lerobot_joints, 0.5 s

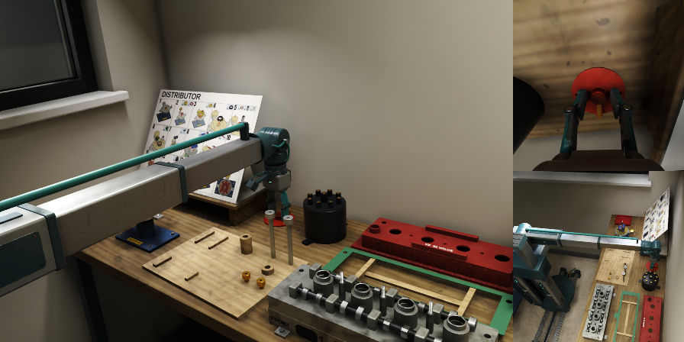R joints 86 87 266 266 0 -88 11, 118 -987 21, 0 0 -100, 99 -13 0, 40. Torso joints 654. Base. Camera -609 -66 587, 62 -71 -34, -77 -63 -8
{"j1.pos": 86.0, "j2.pos": 87.3, "j3.pos": 265.8, "j4.pos": 265.8, "j5.pos": -0.1, "j6.pos": -87.6, "j7.pos": 11.3, "grip.pos": 42, "t1.pos": 654.4, "forward.pos": 0.0, "left.pos": 0.0, "turn_left.pos": 0.0}

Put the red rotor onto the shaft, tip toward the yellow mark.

{"j1.pos": 86.1, "j2.pos": 87.4, "j3.pos": 265.7, "j4.pos": 265.7, "j5.pos": -0.1, "j6.pos": -87.6, "j7.pos": 11.3, "grip.pos": 17, "t1.pos": 654.4, "forward.pos": 0.0, "left.pos": 0.0, "turn_left.pos": 0.0}
